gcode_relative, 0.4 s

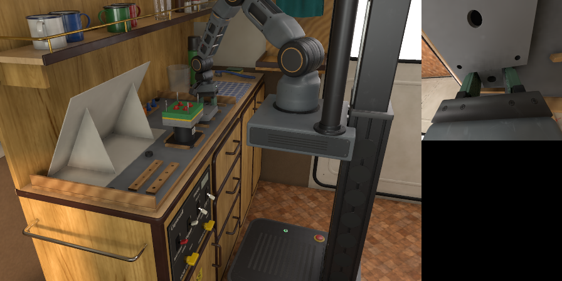R 454 -164 834, -12 0 -99, 99 5 -12, 47. Base. Camera -80 1121 1341, 34 -83 -44, -93 -37 -2

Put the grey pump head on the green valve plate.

G91 G1 X0.0 Y0.0 Z0.0 A0.0 B0.0 C0.0 S25.6
